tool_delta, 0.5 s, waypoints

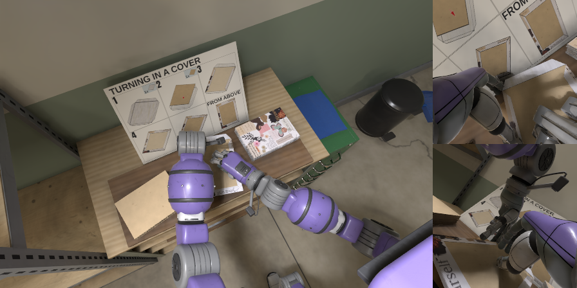R 1 841 293, -48 77 42, -58 -64 50, 14, tips 15 33 124, 23 62 125, 6 62 125, -10 40 66. L -74 853 328, 10 97 -24, 37 -26 -89, 92, tips 15 7 125, 24 -101 126, 7 -100 125, -10 -40 66. Base. Camera 900, 0 92 40, 100 0 0

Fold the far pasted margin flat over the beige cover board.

R500500501500500500504t500496501i500500500m500501500r500500500 L503514482506500500499t500499500i500501499m500500500r500500500 B500500500
